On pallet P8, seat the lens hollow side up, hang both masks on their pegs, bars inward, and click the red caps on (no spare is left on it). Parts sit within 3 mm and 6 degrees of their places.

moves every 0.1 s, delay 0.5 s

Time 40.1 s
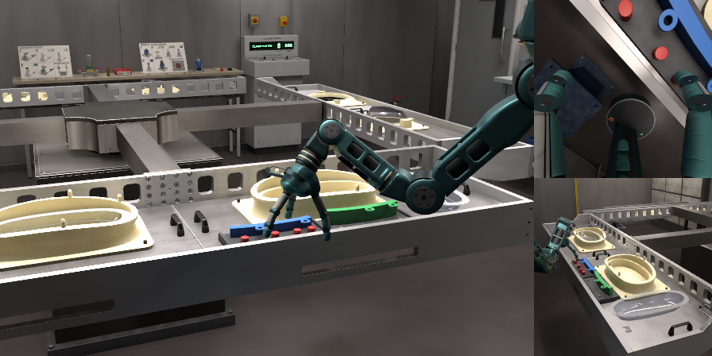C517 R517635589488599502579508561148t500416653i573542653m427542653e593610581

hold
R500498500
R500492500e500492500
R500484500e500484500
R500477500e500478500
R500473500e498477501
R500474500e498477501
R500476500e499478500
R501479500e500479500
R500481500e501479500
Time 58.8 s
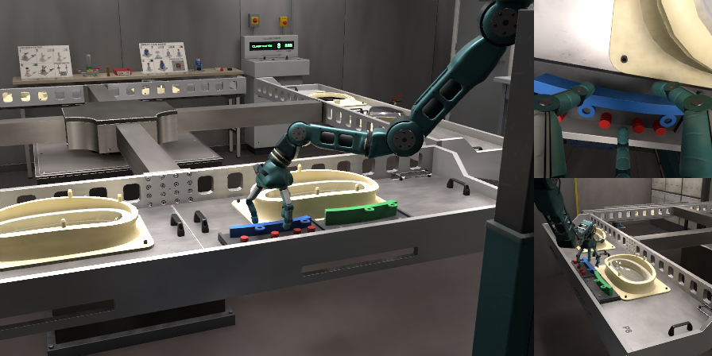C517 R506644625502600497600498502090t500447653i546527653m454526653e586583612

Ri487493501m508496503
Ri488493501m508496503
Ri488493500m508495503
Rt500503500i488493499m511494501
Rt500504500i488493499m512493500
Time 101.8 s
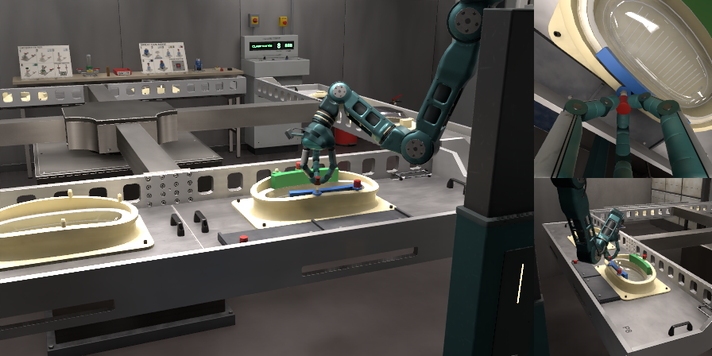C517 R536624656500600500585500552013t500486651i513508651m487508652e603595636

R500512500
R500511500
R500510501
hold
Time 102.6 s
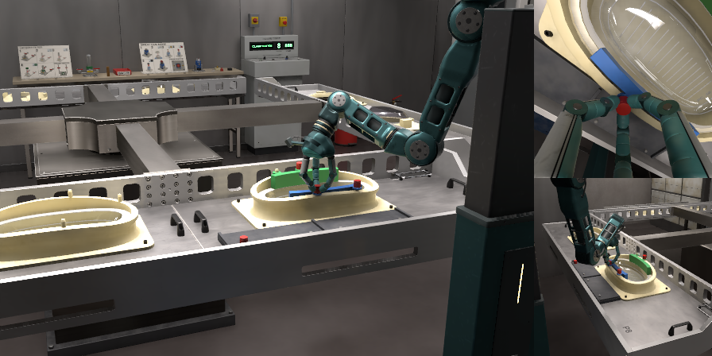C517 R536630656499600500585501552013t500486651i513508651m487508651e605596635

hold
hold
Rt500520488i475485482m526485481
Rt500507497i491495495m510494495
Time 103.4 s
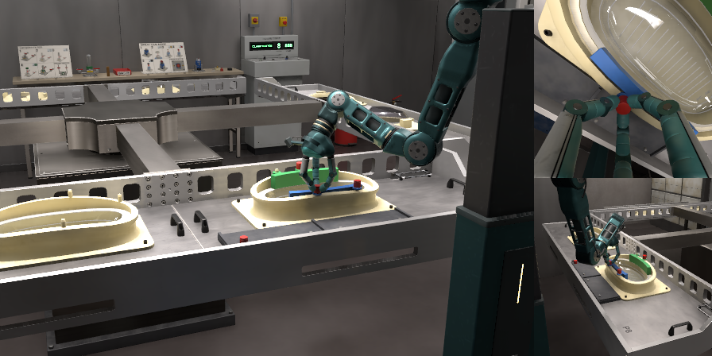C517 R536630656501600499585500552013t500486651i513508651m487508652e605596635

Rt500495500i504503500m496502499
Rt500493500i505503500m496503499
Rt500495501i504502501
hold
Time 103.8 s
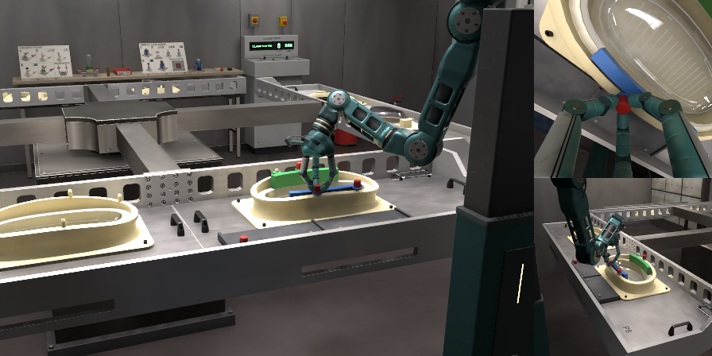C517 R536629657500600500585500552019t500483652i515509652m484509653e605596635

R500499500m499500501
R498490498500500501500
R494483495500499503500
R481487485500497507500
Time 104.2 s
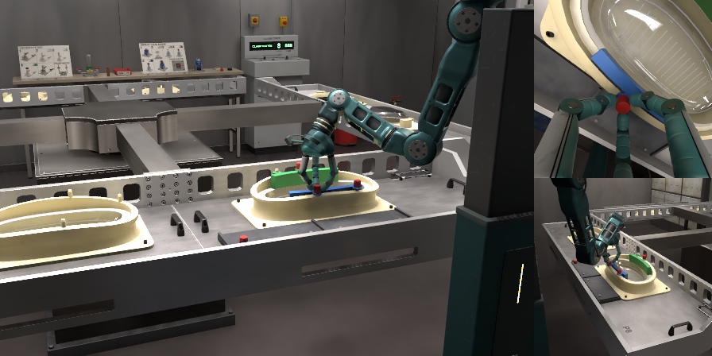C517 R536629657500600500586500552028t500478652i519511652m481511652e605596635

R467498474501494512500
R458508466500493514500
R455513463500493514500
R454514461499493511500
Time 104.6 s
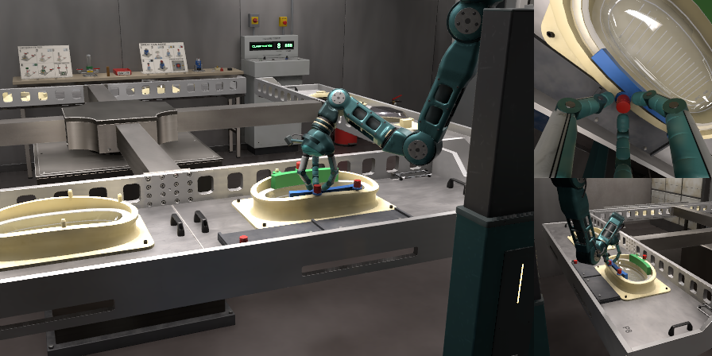C517 R536627656499600500585501552031t500477653i520512652m479512653e604595636

R454514460499494508500
R455514459499495505500
R457514456499496502500
R459512454498497498500
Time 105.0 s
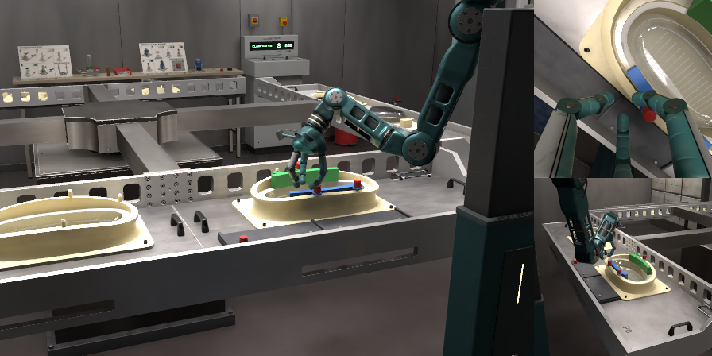C517 R522626646484599500580513558030t500477653i520512652m479512653e602595632

R462511452499498495500
R467508451499500492500
R474507454500501491500
R483510467500501493500
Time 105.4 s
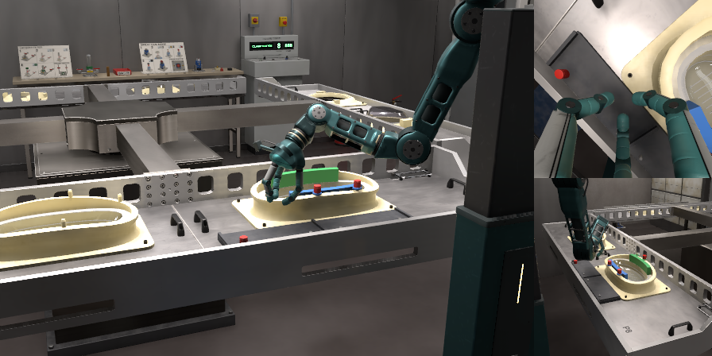C517 R503632629475597497573521565030t500477653i520512652m479512653e592592629

R493514482
R499511494500500499500
hold
hold
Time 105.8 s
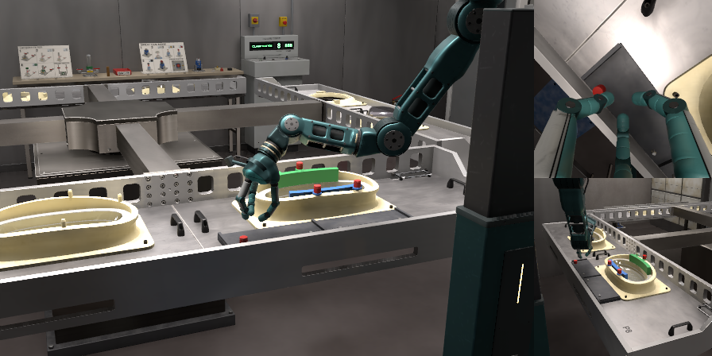C517 R488636610484599495574515566030t500477653i520512652m479512653e575582623

hold
R500508500
R500516500499500500500
R500518500
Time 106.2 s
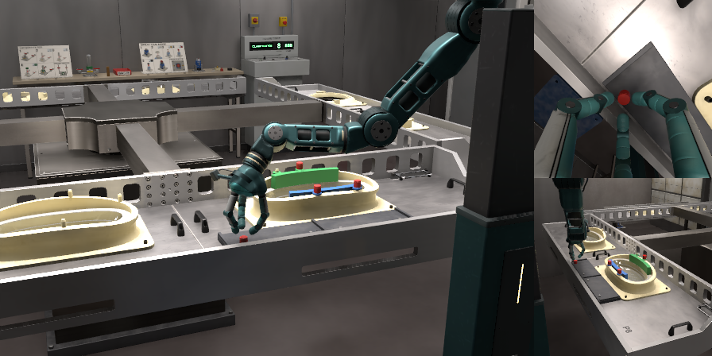C517 R485641603489599496575511565030t500477653i520512652m479512653e570579620

R500513500
R500507500
hold
hold
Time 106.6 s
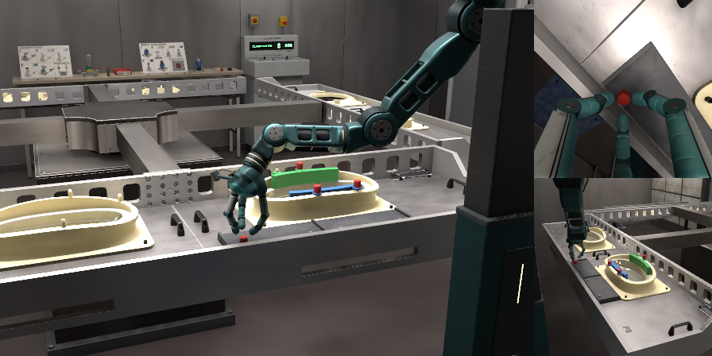C517 R485643603489599496575511566030t500477653i520512652m479512653e570579621

hold
Rt500505500i496498500m505497500
hold
Rt500505500i496498500m505497500
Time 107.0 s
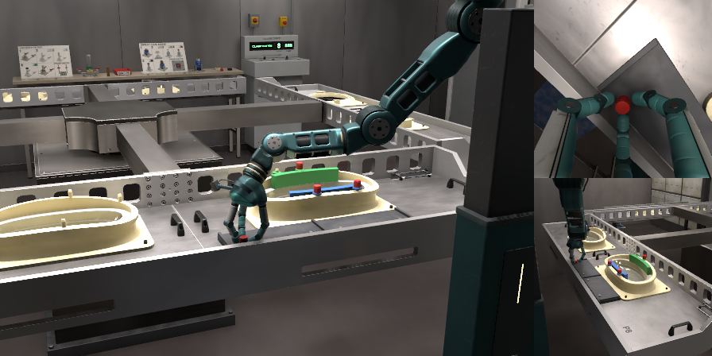C517 R485647603489599495575512565030t500477653i520512652m479512653e569578621

Rt500505500i496498500m505497500
Rt500505500i496498500m505497500
Rt500501499i496498500m501499499
Rt500506497i494497497m508495496
Rt500517491i481489488m522488486
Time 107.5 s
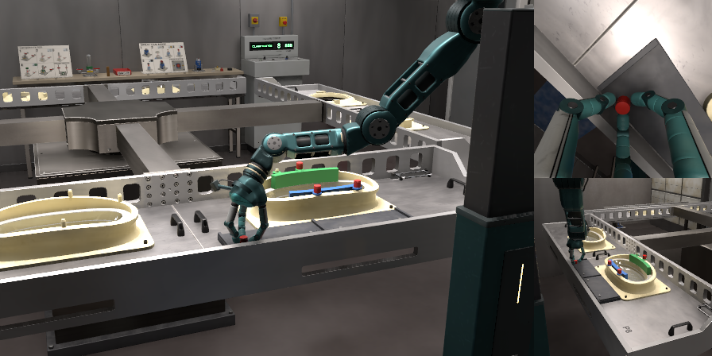C517 R485647603489599495575512565023t500481653i517510652m483510653e569578621

Rt500522488i475485482m528484481
hold
R499494502500500501500
R499484505500500502500
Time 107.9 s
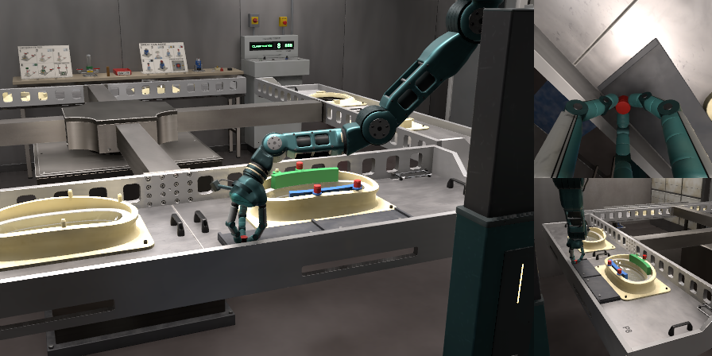C517 R485647603489599495575512565018t500483653i515509653m485509653e569578621

R498478519501502505500t500521488i475486482m528484479
R498480539501504510500t500523486i472484479m531482476
R501484555501506513500t500526484i469482476m534480473
R504485563501507514500t500527483i468482474m535480471
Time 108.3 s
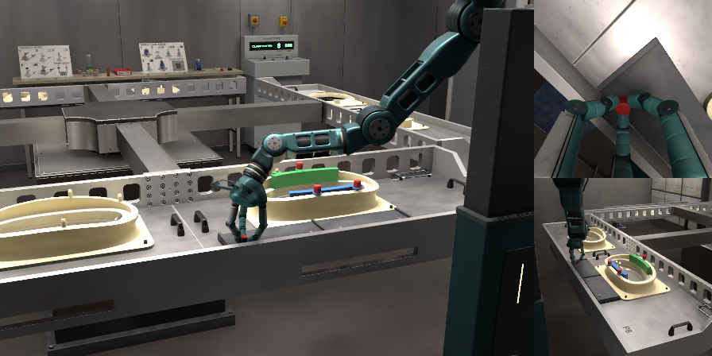C517 R485647603489599495575512565014t500485652i513508651m486508653e570578621

R508485565501508512500
R512484564501508509500
R514483563501509505500
R515482563500509501500
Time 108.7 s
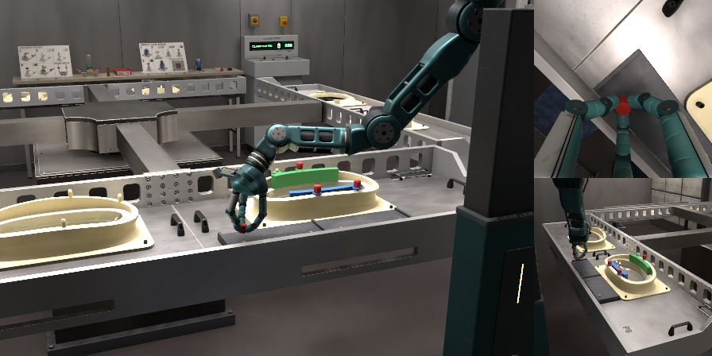C517 R484640614479598497576519563014t500486652i513508651m486508652e577584626

R515483564499510496500
R516484564498510493500
R517484563498509490500t500524485i470483477m532481475
R519484562497509486500t500519490i476487484m526485482
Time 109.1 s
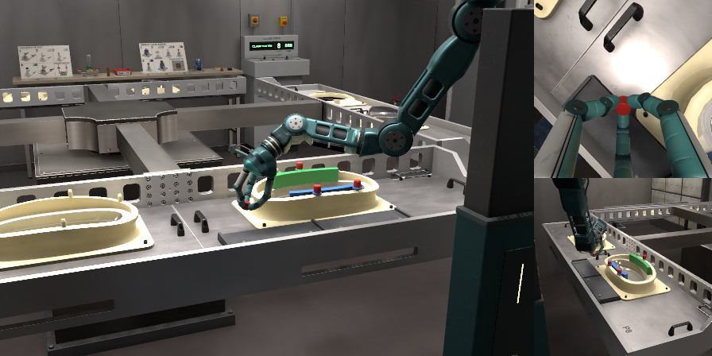C517 R488633640464593501578530555013t500486652i513508651m486508652e587589634

R521483560497509484500t500522488i473485481m529483479
R522482556497508483500t500520489i475486482m528484480
R520488546497507485500t500523486i472484479m531482476
R515497532498505488500t500521488i475486482m528484480
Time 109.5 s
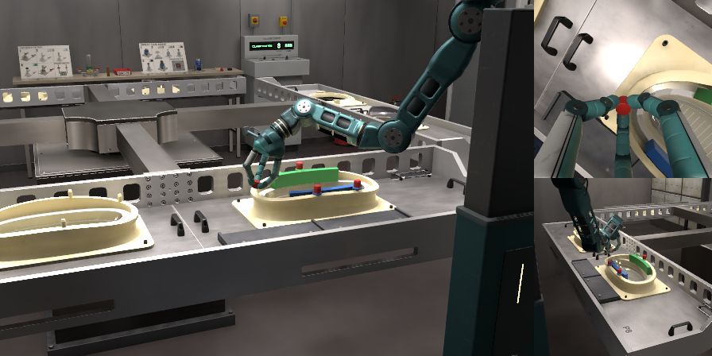C517 R495626666469595504586526543013t500486652i513508651m486508652e586586644

R510504517499503492500t500523486i472484479m531482477
R504503506t500519490i476487484m526485482
Ri476487484
Ri476487484
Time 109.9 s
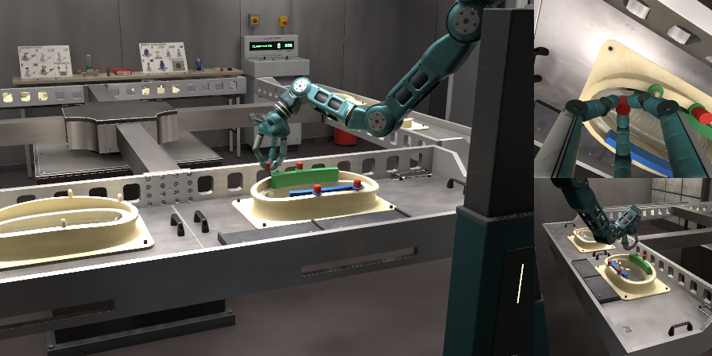C517 R504619689491600501595508531014t500485652i513508651m486508652e578576658

Ri476487484
R500502501
R500507501501500501500
R500510500
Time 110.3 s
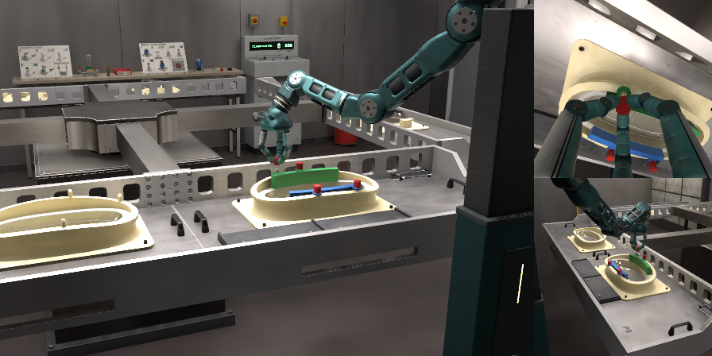C517 R508620696500600499596500528014t500485652i513508651m486508652e577573661

R500512499
R500511499
R500512500
R500511500
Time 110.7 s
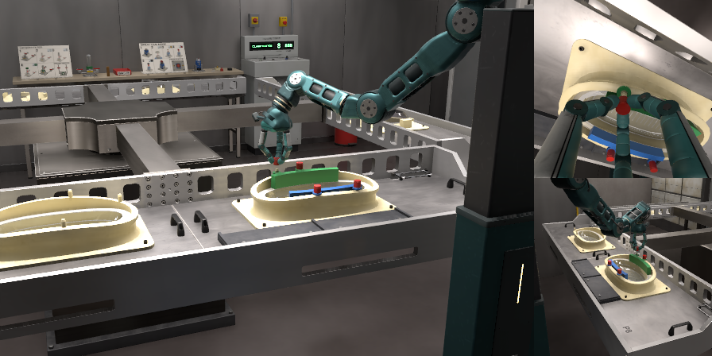C517 R508621696500600500596500528014t500485652i513508651m486508652e577573661

R500511500
R500512500t500522487i473485480m529483478
Rt500524485i470484477m532481475
R499509500t500527483i467482473m535480471
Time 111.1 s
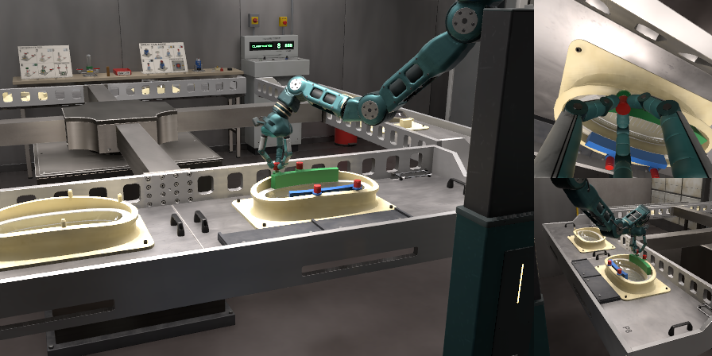C517 R508625696499600501596501528014t500485652i513508651m486508652e578574660

R499505500i467482474
R499501500t500526484i467482474
R499499500i467482474
R499497500
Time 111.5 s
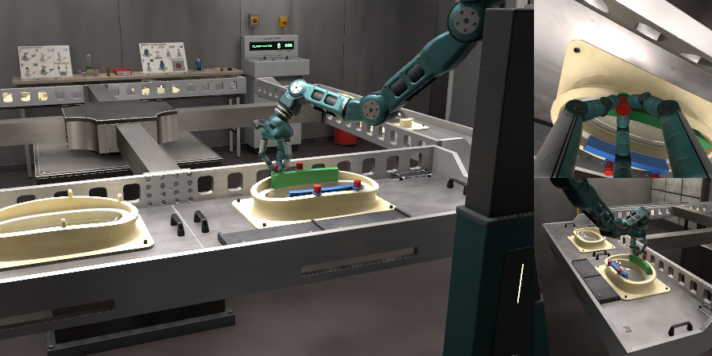C517 R508627696498600501596502528014t500486651i513508651m486508652e578574660

hold
hold
Rt500520488i474486481m528484480
Rt500507497i490495495m510494495
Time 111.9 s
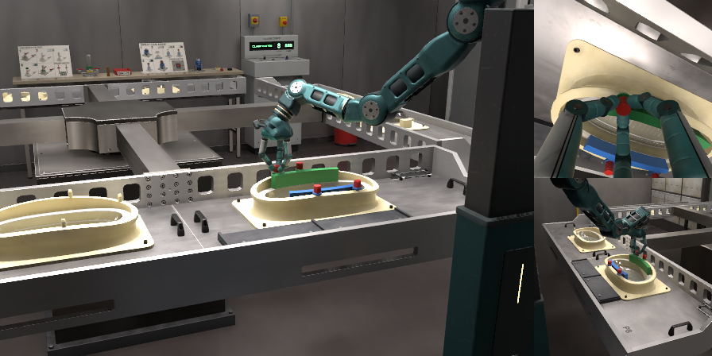C517 R508626696499600500596501528013t500486651i513508651m486508652e578574660

Rt500499500i501500500m499500500
Rt500499500
Rt500498500i501501500m499500500
Rt500498499i501501499m499500499
Rt500494500i504503500m496502499
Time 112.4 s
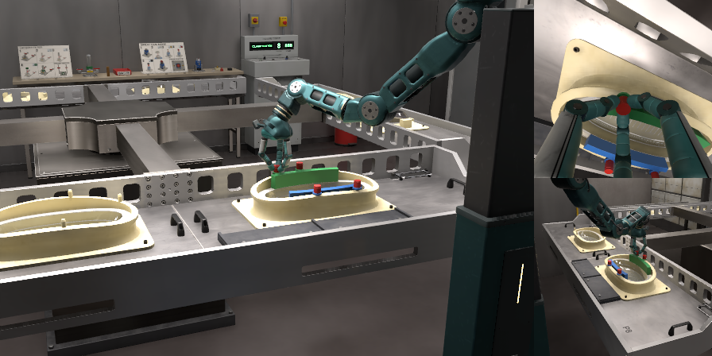C517 R508626696499600500596501528014t500486651i513508651m486508653e578574660

Rt500489501i511506500m490506499
Rt500489501m489506500
Rt500492500m493504500
Rt500496500
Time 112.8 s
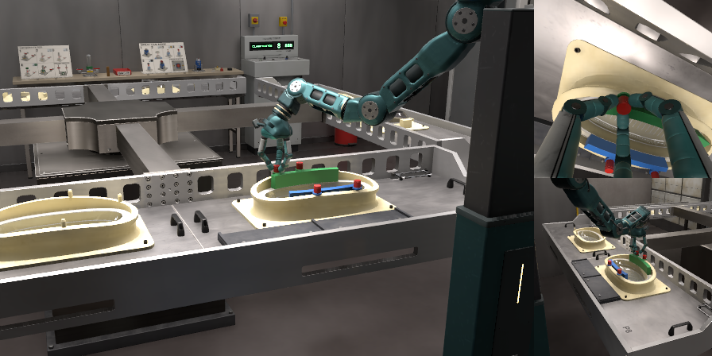C517 R508626696499600501596501528020t500483652i516509652m483510653e578574660

hold
R501499500
R501489500500500501500
R500480501502500504500
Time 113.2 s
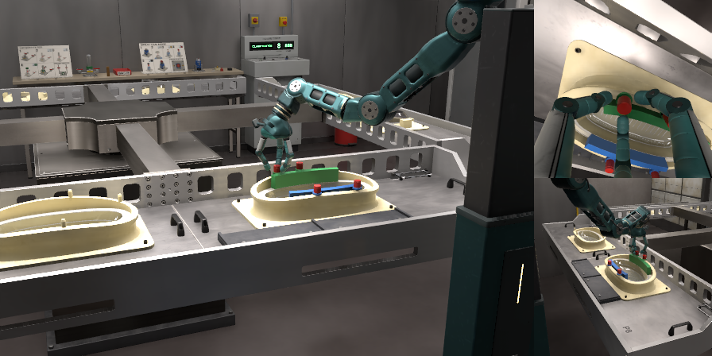C517 R508626696499600501596501528042t500472652i525515652m474515653e578574660

R501481502506499512500
R504488502510498520500
R511492498513498525500
R518490494514498527500
R525486488515499528500
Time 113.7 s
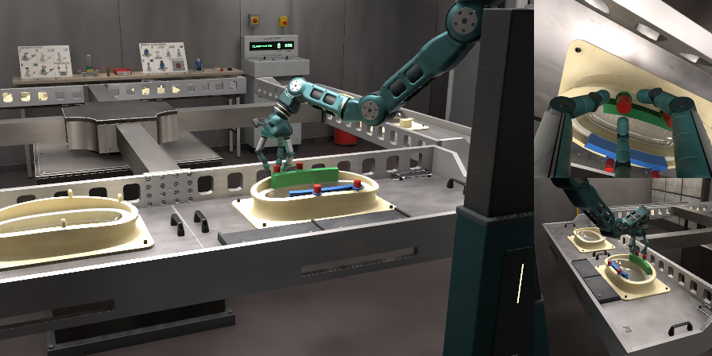C517 R508623696498600501596502528044t500470652i527515652m473515652e578575660

R529482483516500527500
R533478477516502526500
R533475475515503524500
R528477479512503519500
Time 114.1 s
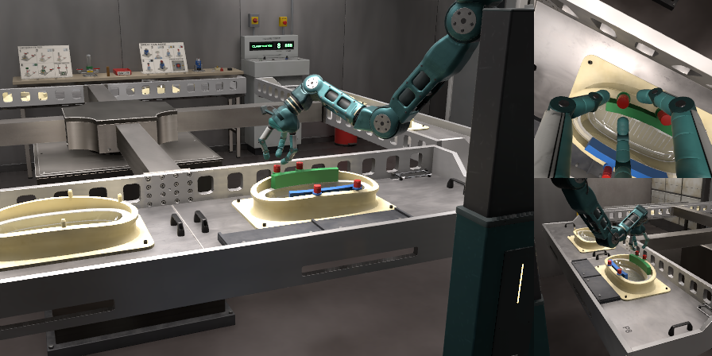C517 R511617696466592518590527533044t500470652i527515652m473515652e594588651

R519482485508502512500
R509491492504501506500
R503498498
hold
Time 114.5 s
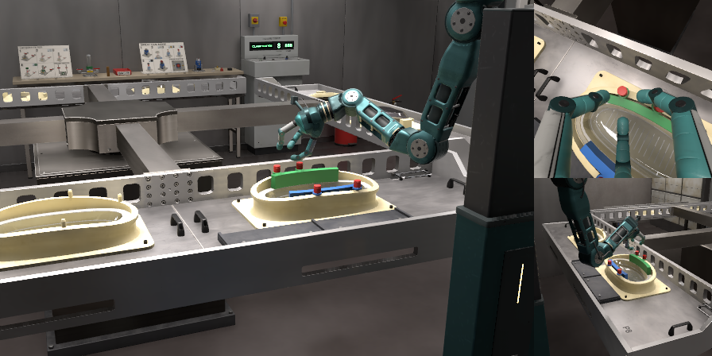C517 R521609689439572534579548539044t500470652i527515652m473515652e618598631

R500501500500500500500
R500500499
hold
hold
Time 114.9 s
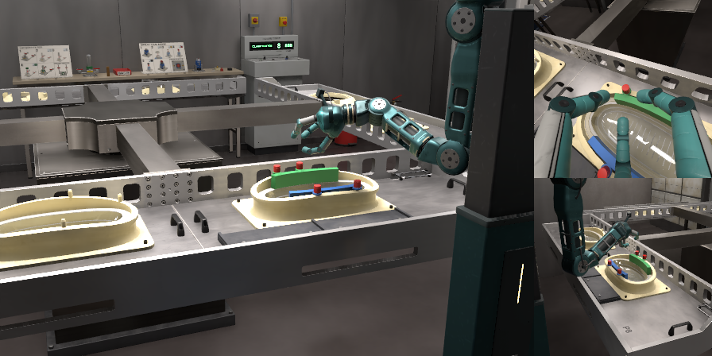C517 R527602684430558543572555543044t500470652i527515652m473515652e625599624

hold
hold
hold
hold
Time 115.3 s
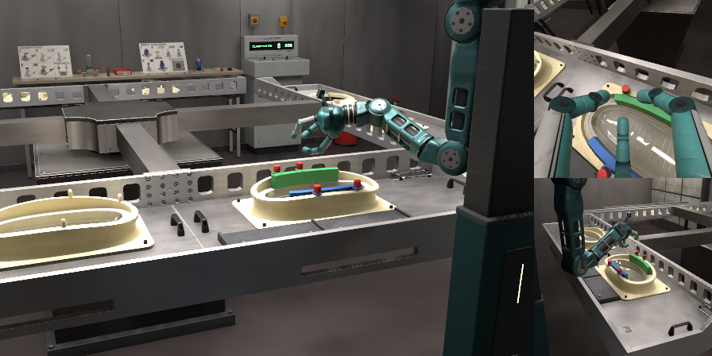C517 R527602684430557543572555543044t500470652i527515652m473515652e625599624

R500500500
hold
hold
hold
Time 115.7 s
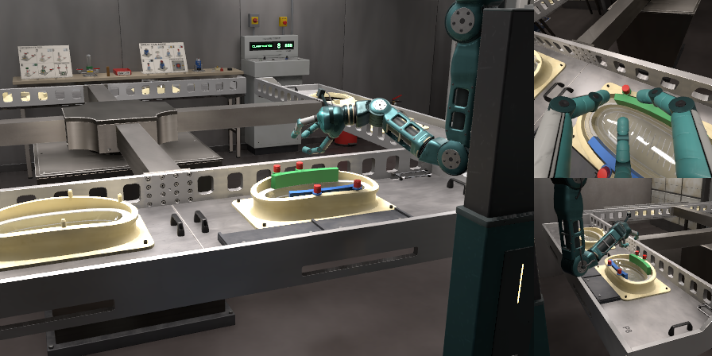C517 R527602684430558543572555543044t500470652i527515652m473515652e625599624

hold
hold
hold
hold
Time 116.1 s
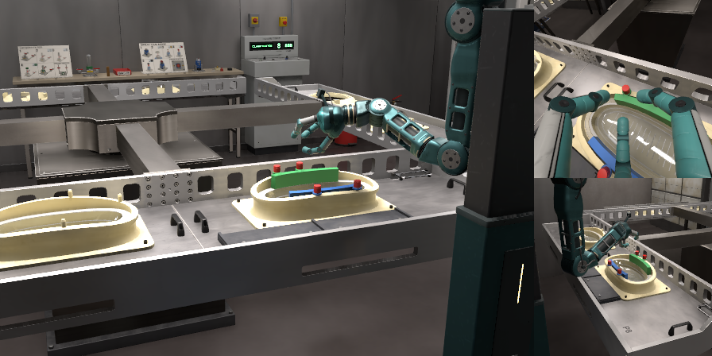C517 R527602684430557543572555543044t500470652i527515652m473515652e625599624

hold
hold
hold
hold
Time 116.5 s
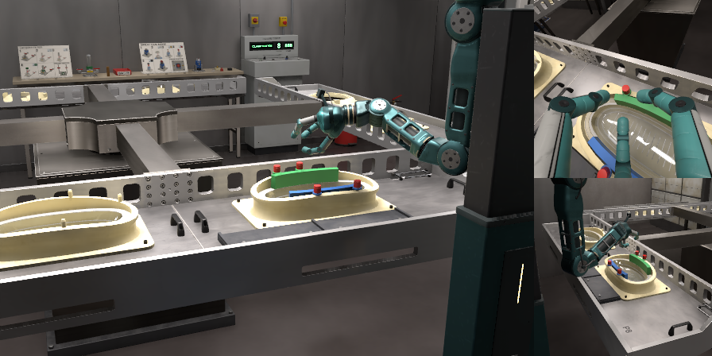C517 R527602684430558543572555543044t500470652i527515652m473515652e625599624

done
